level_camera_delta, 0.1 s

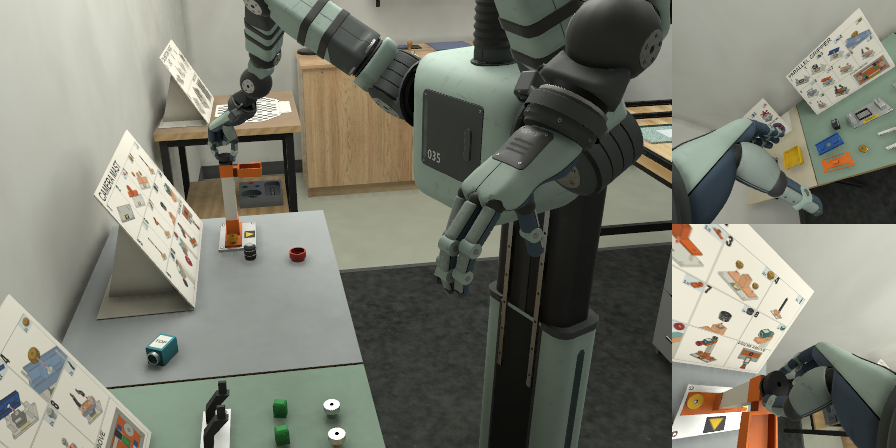R -274 495 1469, 0 100 -1, -88 0 48, 17, tips 11 19 104, 13 59 105, 6 37 56, -8 34 51. L 125 269 501, 0 100 0, 87 0 49, 81, tips 13 10 103, 18 -89 104, 3 -89 105, -11 -90 102. Base. Camera 710, -1 42 91, 100 3 0

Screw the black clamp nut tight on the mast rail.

R500500502501538500485t503515496i501486496m500500498r500500498 L500500501 B500500500
